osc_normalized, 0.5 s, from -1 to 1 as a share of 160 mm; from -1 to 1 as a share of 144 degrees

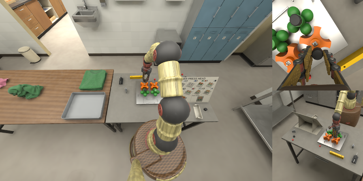R 616 -175 955, 0 0 -100, 81 58 0, 29. Base. Camera 43 164 1739, 51 -20 -84, -37 -93 0

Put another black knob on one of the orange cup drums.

[-0.062, 0.043, -0.054, -0.002, -0.002, 0.036, 0.69, 0.000, 0.000, 0.000]
